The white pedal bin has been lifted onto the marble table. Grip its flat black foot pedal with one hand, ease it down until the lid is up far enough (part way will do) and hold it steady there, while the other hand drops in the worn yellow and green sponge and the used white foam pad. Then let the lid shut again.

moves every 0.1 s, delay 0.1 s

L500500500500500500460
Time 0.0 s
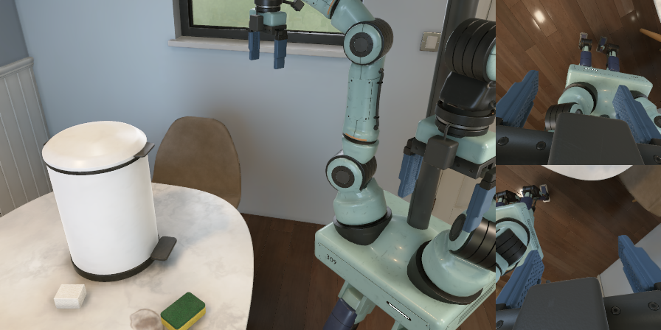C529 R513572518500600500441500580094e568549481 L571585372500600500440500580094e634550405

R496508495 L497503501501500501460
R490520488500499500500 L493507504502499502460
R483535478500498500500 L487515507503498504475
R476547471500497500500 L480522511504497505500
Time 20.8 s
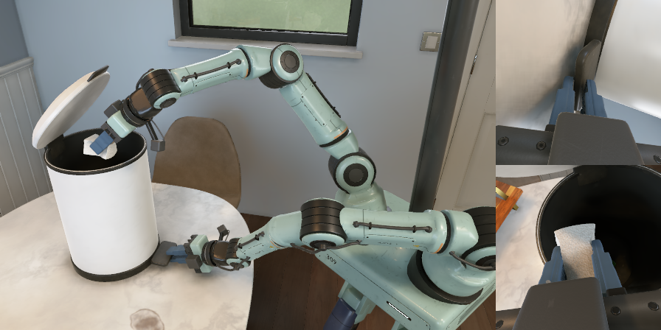C529 R412609466429567521528500596033e519567490 L446698471414537537467407515014e540626415

R483523522
R490515512
hold
hold
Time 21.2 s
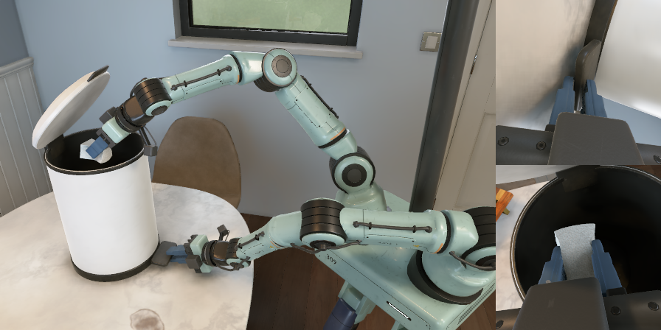C529 R408614471429567521529500596033e517569491 L446698471415537537467407515014e540626415

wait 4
R499501499
hold
hold
hold
R499501500500500500531
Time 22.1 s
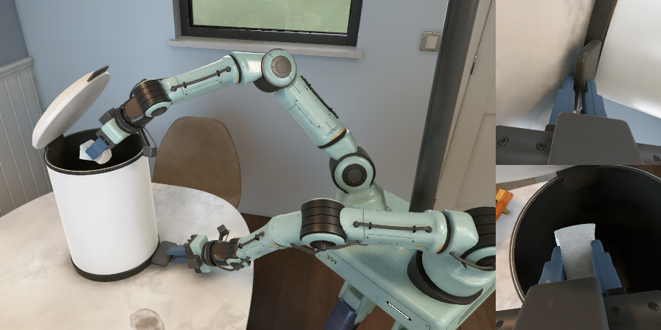C529 R408614471429567521529500596033e516569491 L446698471414537537467407515014e540626415

hold
hold
hold
R500500499
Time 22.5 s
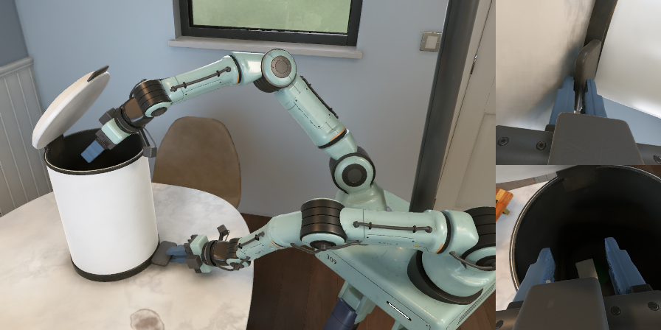C529 R408615471429567521529500596064e516569491 L446698471414537537467407515014e540626415

R506494492
R514486481500500500530
R525479468
R534476457
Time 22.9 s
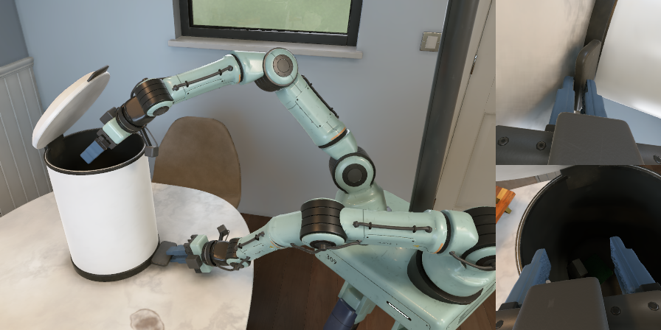C529 R411611467429567521529500596094e518568490 L446698471414537537467407515014e540626415

R539478449 L503508499
R542483446 L503506499498500496500
R544487444 L503504499
R545489444 L503501499498500495500
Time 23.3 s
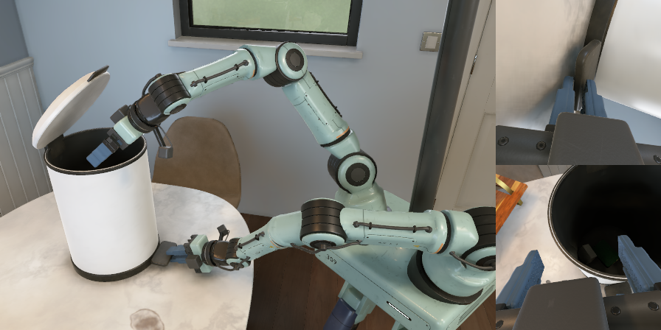C529 R423606451429567521528500596094e523564486 L446698471415537537466407515014e540626415

R545489443 L503498499498500495500
R545490443e498501483 L503496499498500495500
R540491449e495503483 L503494499498500496500
R534493457 L503495499498500496500
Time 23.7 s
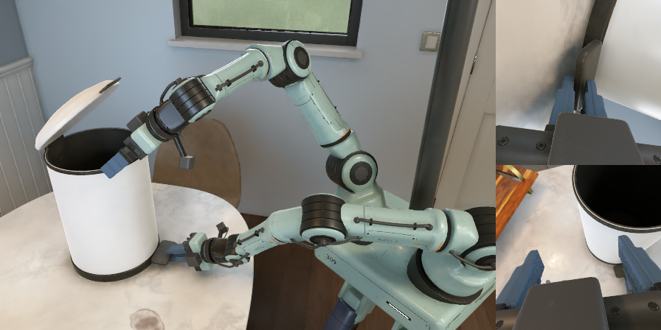C529 R438602432429567521528500596094e523563482 L447696471416541536462409517014e540623416

R523494471 L503496499
L503497499499500497500
R505499493 L502499499
L502501499499501497500
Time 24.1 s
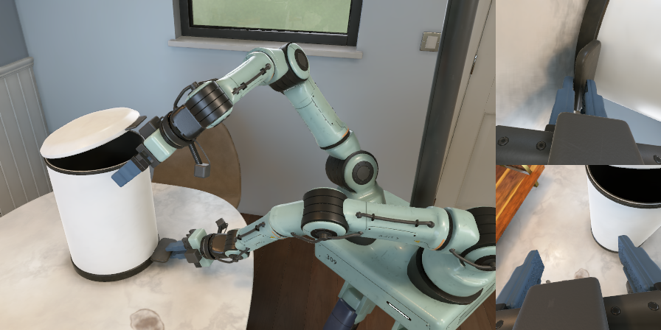C529 R443601427429567521529500596094e523564479 L447694471417542536461409516014e541620416

L502502499
hold
L502504499
hold
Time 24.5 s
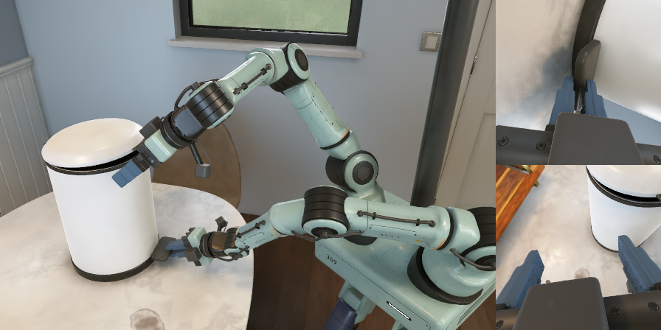C529 R443601426429567521529500596094e523564479 L447693471417543536460410517014e541619416

L502505499498500498500
L502505499498500498522
L501504499
L499500500
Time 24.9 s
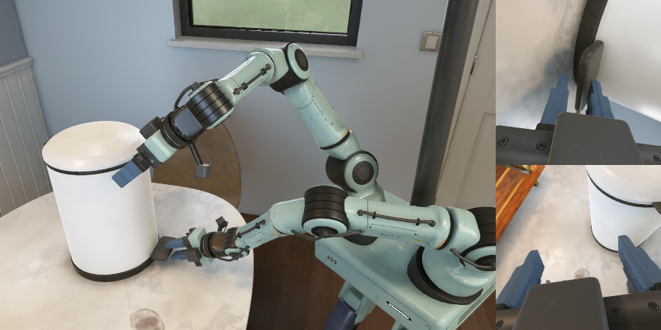C529 R443601427429567521528500596094e523564479 L447695471418545536459410517036e541619416

L498496501
hold
hold
hold
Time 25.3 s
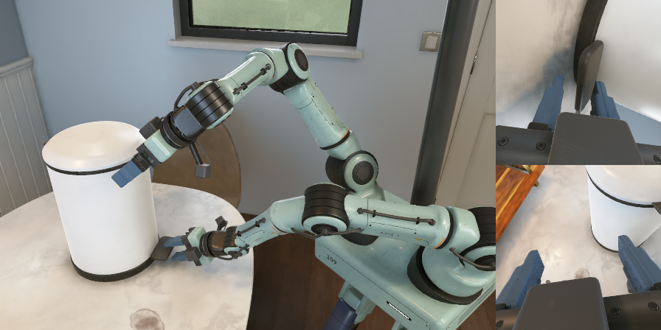C529 R443601427429567521529500596094e523564479 L447694471418545535459411518036e541618417

L510493495
L521485491
L530471486
L534459485500500500540
L532448486500500500540
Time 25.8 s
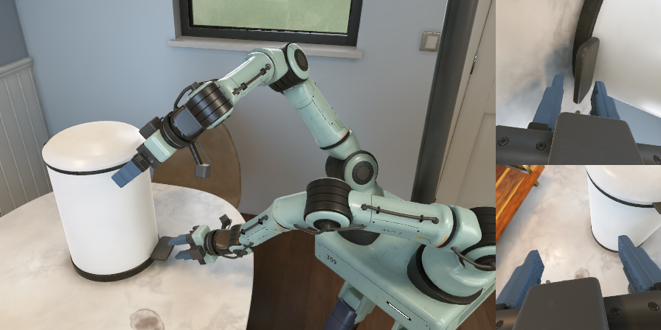C529 R443601427429567521529500596094e523564479 L453689468418545535459411518036e543608412

L528443488500500500540
L523446491500500500522
L518455493
L511470495
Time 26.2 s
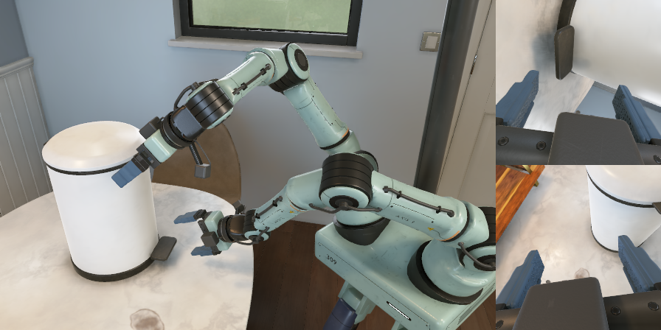C529 R443601427429567521529500596094e523564479 L461672465418545535459411518094e549592408

L506484498
hold
hold
hold
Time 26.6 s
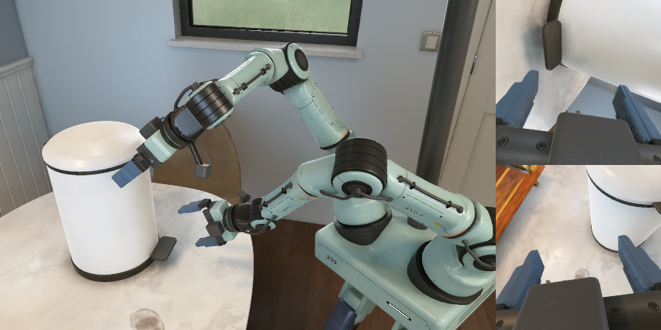C529 R443601427429567521529500596094e523564479 L463667464418545535459411518094e551588407

hold
hold
hold
hold
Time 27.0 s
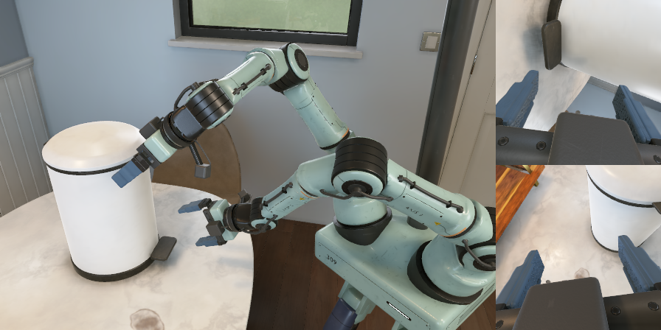C529 R443601427429567521529500596094e523564479 L463667464418545535459411518094e551588407

hold
hold
hold
hold
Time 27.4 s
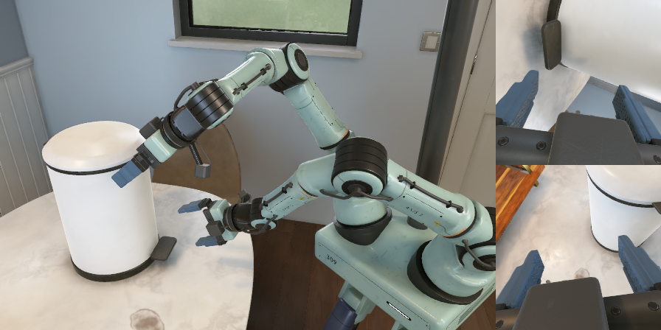C529 R443601427429567521529500596094e523564479 L463667464418545535459411518094e551588407

done
